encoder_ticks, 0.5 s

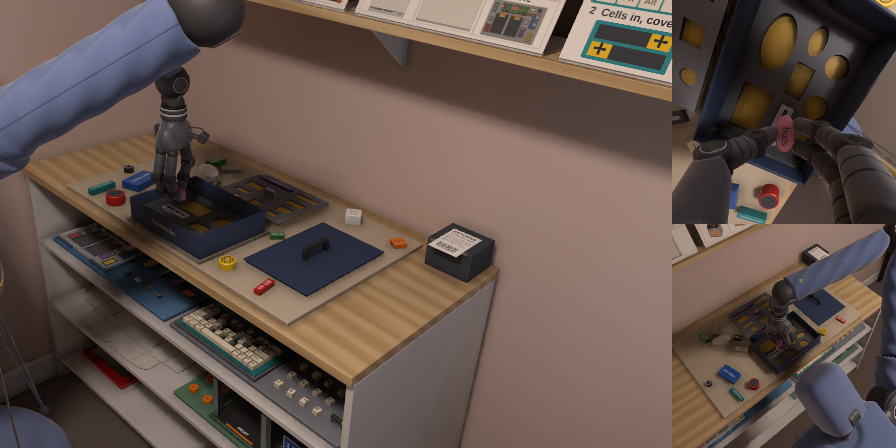R joints 129 30 -116 128 -65 23 -30, 583 -88 109, 0 2 -100, -82 -58 -1, 18, tips 0 -20 176, 15 20 178, -15 20 178. Torso joints 498. Base. Camera 12 -1432 782, 55 69 -47, 80 -59 7
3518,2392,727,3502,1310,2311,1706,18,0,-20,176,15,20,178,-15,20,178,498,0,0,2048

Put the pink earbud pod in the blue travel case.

3514,2510,649,3480,1269,2268,1769,3,0,-6,170,15,9,174,-15,9,174,498,0,0,2048
